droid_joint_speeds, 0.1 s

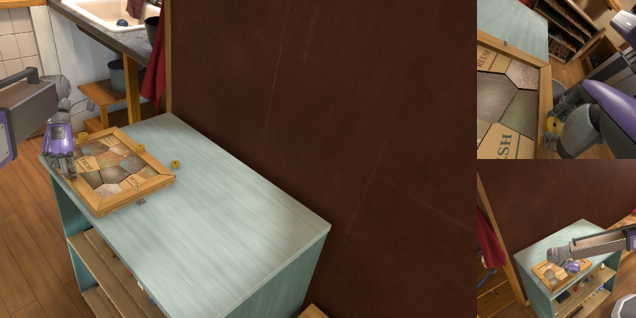R joints -66 77 248 -7 -113 169, 327 539 51, 0 0 -100, -23 -97 0, 22, tips 14 27 122, 24 63 123, 6 65 123, -8 28 64, -17 31 56. Torso joints 696. Base. Camera 274 -362 719, 46 67 -58, 86 -50 10

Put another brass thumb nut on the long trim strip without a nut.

[0.00, 0.01, -0.010, 0.00, 0.07, -0.04, 0.76, 0.000, 0.000, 0.000, 0.000, 0.000, 0.000, 0.000, 0.000, 0.000, 0.010, 0.000, -0.009, 0.000, 0.000, 0.000, 0.000, 0.000, 0.000, 0.00]
